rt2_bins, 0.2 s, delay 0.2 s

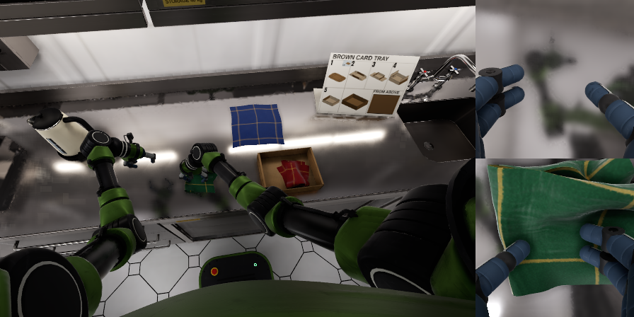R 516 123 18, 0 0 -100, -3 -100 0, 47, tips 0 -32 145, 12 32 146, -12 31 146. L 590 331 103, 17 1 -98, 4 -100 0, 57, tips 0 38 145, 12 -37 146, -12 -36 146. Base. Camera 98 -8 927, 48 -7 -88, -15 -99 0

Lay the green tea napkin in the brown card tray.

0 128 128 128 128 128 128 182 128 129 128 128 127 128 128 127 128 128 128 128 128 128 128 138 128 128 128 128 128 128 128 128 128 128 128 128
